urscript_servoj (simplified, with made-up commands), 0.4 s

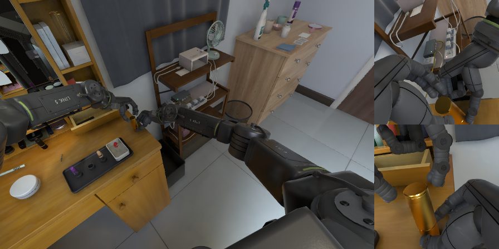R joints 53 21 -64 56 -85 27 -163, 660 -21 19, -6 77 -64, 100 8 1, 10, tips 13 23 105, 13 54 106, 5 38 52, -9 36 47, -18 35 43. L joints 94 6 -127 49 -35 33 158, 659 -14 86, -13 -14 -98, -73 68 1, 32, tips 12 -17 104, 20 -62 105, 6 -61 105, -8 -34 55, -18 -32 50. Torso joints 648. Base. Camera 128 -31 567, 62 -26 -74, -39 -92 0
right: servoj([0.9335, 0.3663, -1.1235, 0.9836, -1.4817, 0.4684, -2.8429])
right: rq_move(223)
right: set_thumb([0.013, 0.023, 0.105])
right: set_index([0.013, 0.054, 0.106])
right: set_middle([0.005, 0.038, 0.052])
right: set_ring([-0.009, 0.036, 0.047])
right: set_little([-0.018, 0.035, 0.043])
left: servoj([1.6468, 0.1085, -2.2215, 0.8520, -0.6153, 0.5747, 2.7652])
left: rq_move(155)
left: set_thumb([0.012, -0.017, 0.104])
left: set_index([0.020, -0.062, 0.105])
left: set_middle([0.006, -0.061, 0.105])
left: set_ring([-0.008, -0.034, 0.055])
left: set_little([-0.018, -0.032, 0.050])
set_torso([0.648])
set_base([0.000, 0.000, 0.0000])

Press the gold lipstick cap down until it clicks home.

right: rq_move(255)
right: set_thumb([0.014, 0.033, 0.101])
right: set_index([0.015, 0.043, 0.103])
left: servoj([1.6212, 0.1051, -2.2173, 0.8355, -0.6156, 0.5678, 2.7491])
left: set_middle([0.005, -0.062, 0.105])
set_base([0.000, 0.000, -0.0004])
